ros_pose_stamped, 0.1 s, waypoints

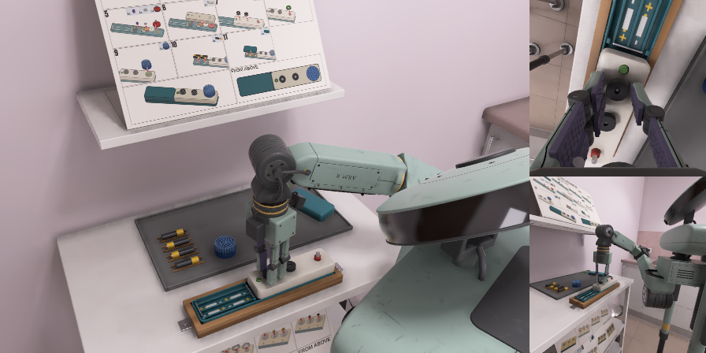R 505 -52 933, 0 0 -100, 100 -5 0, 28. Base. Camera 38 475 1611, 56 -62 -55, -73 -68 1
pose: {position: {x: 0.5046, y: -0.0522, z: 0.9326}, orientation: {x: 0.726, y: 0.688, z: -0.001, w: 0.000}}
gripper: {position: 0.0282}
base: {forward: 0.0000, left: 0.0000, turn_left: 0.000}

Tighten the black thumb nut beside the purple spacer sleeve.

pose: {position: {x: 0.5050, y: -0.0513, z: 0.9319}, orientation: {x: 0.316, y: 0.949, z: 0.000, w: 0.000}}
